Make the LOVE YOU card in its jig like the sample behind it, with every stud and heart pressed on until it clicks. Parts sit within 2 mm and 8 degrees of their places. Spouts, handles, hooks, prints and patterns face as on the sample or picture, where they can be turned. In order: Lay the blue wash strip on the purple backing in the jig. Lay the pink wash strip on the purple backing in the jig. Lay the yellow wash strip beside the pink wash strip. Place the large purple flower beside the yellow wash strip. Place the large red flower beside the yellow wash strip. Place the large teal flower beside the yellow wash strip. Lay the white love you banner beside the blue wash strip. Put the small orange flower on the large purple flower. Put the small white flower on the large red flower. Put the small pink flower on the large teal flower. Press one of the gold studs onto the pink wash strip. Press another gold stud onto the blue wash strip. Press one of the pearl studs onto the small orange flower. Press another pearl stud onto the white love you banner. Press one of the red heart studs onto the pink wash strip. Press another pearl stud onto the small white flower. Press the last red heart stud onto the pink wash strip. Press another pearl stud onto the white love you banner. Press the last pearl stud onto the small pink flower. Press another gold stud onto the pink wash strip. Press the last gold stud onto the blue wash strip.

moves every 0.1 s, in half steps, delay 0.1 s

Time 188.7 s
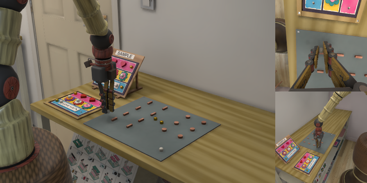C523 R461666604500600500559500581013e434515541

R416480552500508500500
R411490556500510500500
R415498553501510502500
R421504546501510502500
R431510539503508501500
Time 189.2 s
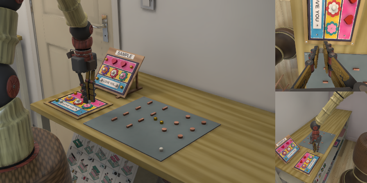C523 R440663617501600499565500576013e423517547

R445514532503508501500
R459518523503508501500
R475518515501506502500
R485518505
R494514500
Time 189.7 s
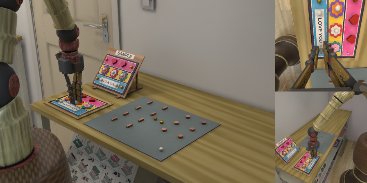C523 R429667624500600500570500571013e418521552

R497510499
hold
R499500498
hold
hold
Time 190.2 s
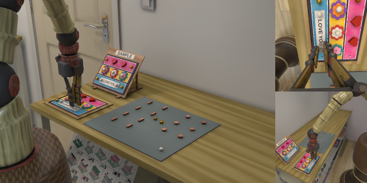C523 R429670625500600500570500571013e418523553

hold
R499498496
R501502496
R502506495
R502508495
R501508496
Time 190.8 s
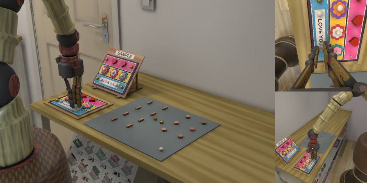C523 R429672624500600500570500571013e419524554

R499506496
hold
hold
R499498496
hold
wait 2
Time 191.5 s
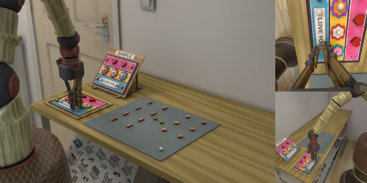C523 R429673624500600500570500571013e419525554

R499506496
R499514496
R498520494
R498528494500502500500
hold
hold
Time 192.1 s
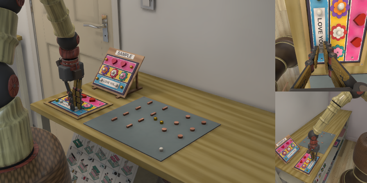C523 R429674624500600500571500571013e419526556

R499510496
R499498496500500500510
R499496496500500500508
hold
hold
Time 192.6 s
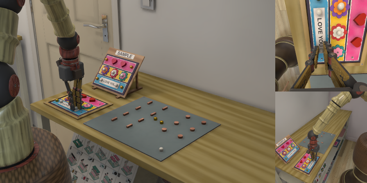C523 R429674624500600499571500571013e419525555

R499496496
hold
R499494498
R499486498
R501474496502500499503
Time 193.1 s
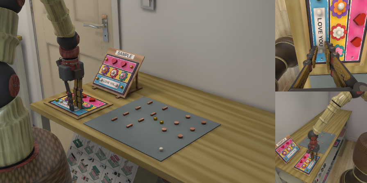C523 R429674624500600500571500571021e419525555

R504454492
R513442483
R536444462
R557460438
R573474424
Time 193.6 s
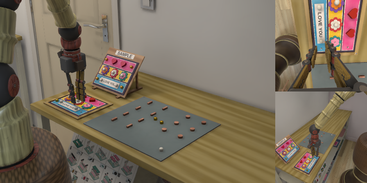C523 R436662617500600501571499571024e421515546

R578484418
R579488416
R578488418
R577490416
R579492416
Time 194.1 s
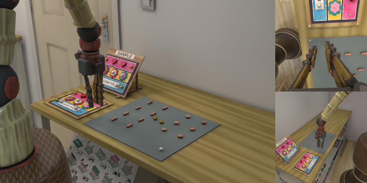C523 R454660599500600501571500571024e429510536

R580492418
R580494418
R579498416
R580500418
R579500416
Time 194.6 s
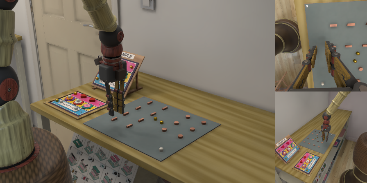C523 R477659575499600501571500571024e441505522

R580502418
R580504418
R580506418
R578506418
R574506421
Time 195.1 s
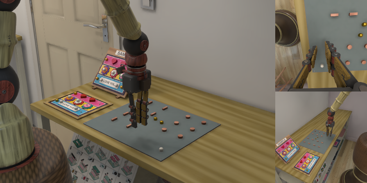C523 R495661557499600501571500571024e450506515

R568510428
R561514437
R548518450
R536520462
R521520476
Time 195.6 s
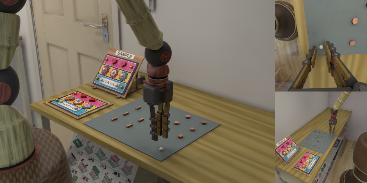C523 R511665540499600501571500571024e461509507

R510520486
R504512494
R501506497499500498500
hold
hold
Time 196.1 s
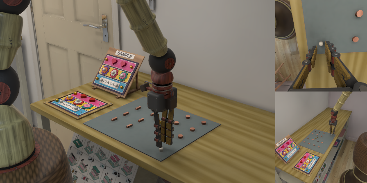C523 R513669539500600500571500571024e464511508

hold
R499504498
R497512499
R497518499
R497520499
R499518498
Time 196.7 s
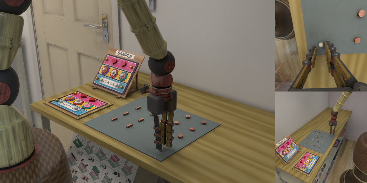C523 R513672539500600500571500571024e465513509

R499514496
hold
hold
hold
R497498499500500500476
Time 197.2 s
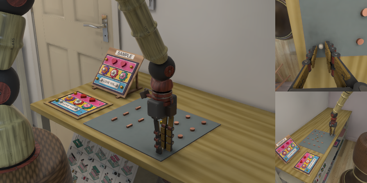C523 R513675539500600500571500571024e467515509

hold
hold
R499496498
hold
hold
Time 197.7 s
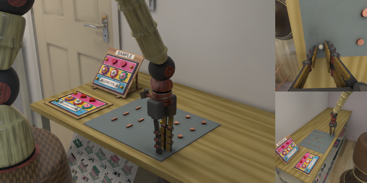C523 R513675539500600500571500571019e467515510

hold
hold
hold
hold
R499490498
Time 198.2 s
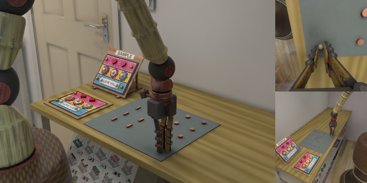C523 R513675539500600500571500571013e467515510

R499478498
R496460501
R488444508
R474440528
R452450557
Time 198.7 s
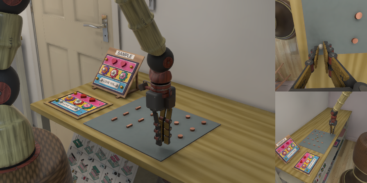C523 R511667540500600500571499571013e463511508

R434466580
R426480591
R424486594
R424490592
R424490592
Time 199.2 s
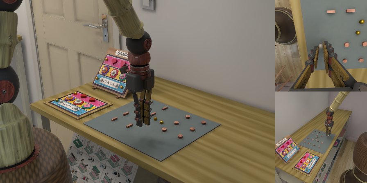C523 R495660562501600499571500571013e451507516

R424492592
R424492594
R424494594
R424498592
R424500594
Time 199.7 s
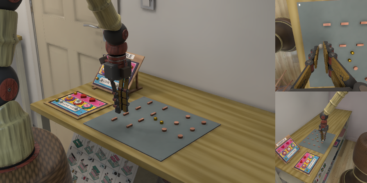C523 R473659588501600499571500571013e439509530

R424502594
R424502594
R426506591
R427508589
R432510585
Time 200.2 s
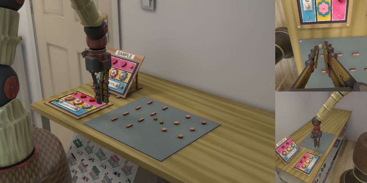C523 R456661610501600499571500571013e432514541

R436512577
R446516565
R458518550
R473520533
R484518516
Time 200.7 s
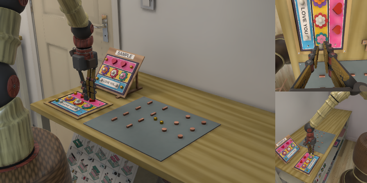C523 R443666628501600499571500571013e425522552

R492514507
R496510501
R497506499
hold
R499498498
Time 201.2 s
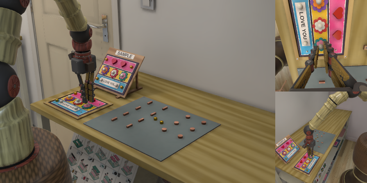C523 R441669630500600500571500571013e425526555

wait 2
R499500496
R499506496
R501508496
R502508495
R501506496
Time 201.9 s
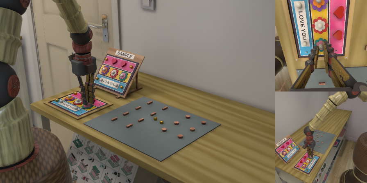C523 R441671629500600500571500571013e425527556

R499506496
hold
hold
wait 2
R499506496
R499514496
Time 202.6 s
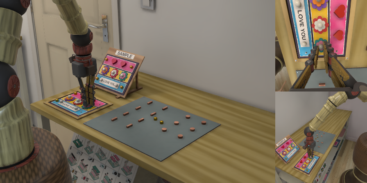C523 R442673629500600500571500571013e425528556

R498522494
R498528494
R498528494
hold
hold
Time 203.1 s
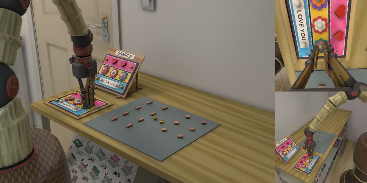C523 R442674629500600500571500571013e426529557

hold
R498510494
R499498496500500500510
R499496496500500500508
hold
hold
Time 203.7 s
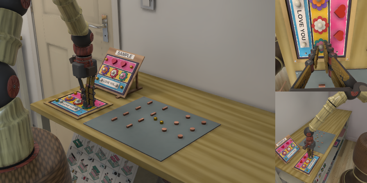C523 R442674629500600500571500571013e426529557

hold
hold
R499494496
R499486496
R501472497500500500503
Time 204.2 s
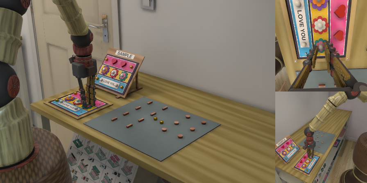C523 R441673629500600500571500571021e425528556

R509454495
R523444486
R551450470
R581462457
R599478451
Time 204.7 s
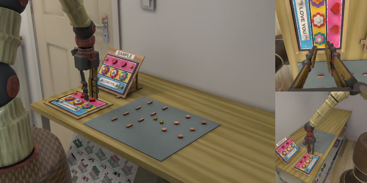C523 R447664627500600500571500571024e427522551

R605486449
R604492447
R604492447
R604496447
R604498447
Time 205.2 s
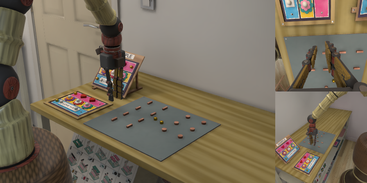C523 R473661614499600500571500571024e440519544

R603502448
R599504449
R592508454
R581512459
R565516467
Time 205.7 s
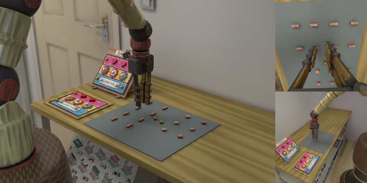C523 R499662602499600500571501571024e454521538

R548518475
R528520482
R514518491
R504512494
R501506496
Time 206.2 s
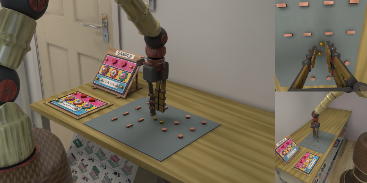C523 R511668596499600500571500571024e461526537

R499500498
hold
hold
hold
R499504496
R499512496
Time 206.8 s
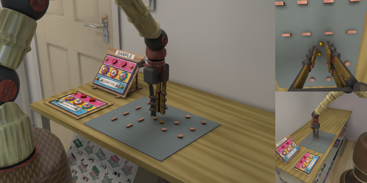C523 R511669596500600500571500571024e462527537

R497518497
R497518499
R499518498
R499514496
R499506496
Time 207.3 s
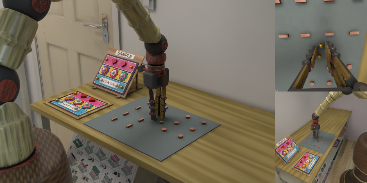C523 R511674596500600500571500571024e463530539

hold
hold
R499496498501500497476
hold
R499496498500500500500
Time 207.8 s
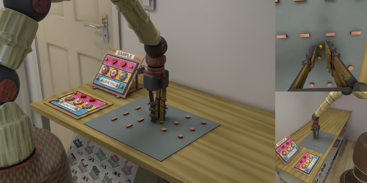C523 R511675596500600500571499571024e463530539

hold
hold
hold
hold
hold
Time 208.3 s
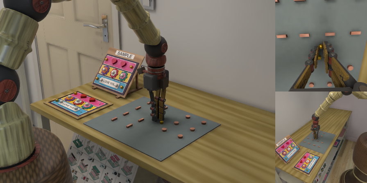C523 R511675596500600500571500571013e463530539

R497494499
R497486499
R497474499
R496454499
R487440505
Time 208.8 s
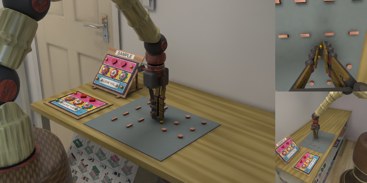C523 R511672596500600500571500571013e462529538

R461442522
R433454540
R413472555
R408482559
R406490560
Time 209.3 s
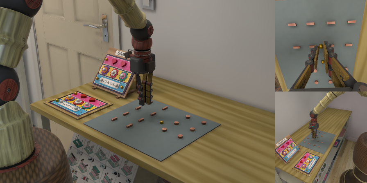C523 R497661606501600500571500571013e453522539

R408492559
R408496557
R408500557
R408504559
R411508556
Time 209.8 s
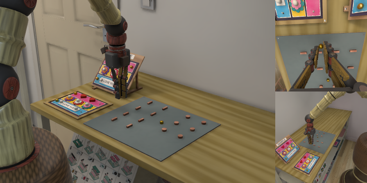C523 R473661621501600500571500571013e441522547

R422512550
R432516542
R447520531
R463522521
R479522512
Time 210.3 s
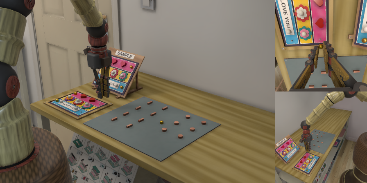C523 R456666633501600499571500571013e432528555

R491520503
R496514499
R497506499
R497500499
R499498498
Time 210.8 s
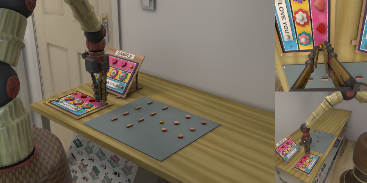C523 R454671634500600500571500571013e431531558

hold
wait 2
R501500496
R500506494
R502508493
R502508493
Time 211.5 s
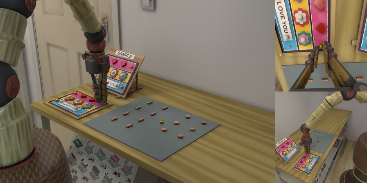C523 R454672634500600500571500571013e432532558

R501506496
R499506496
R499504498
hold
hold
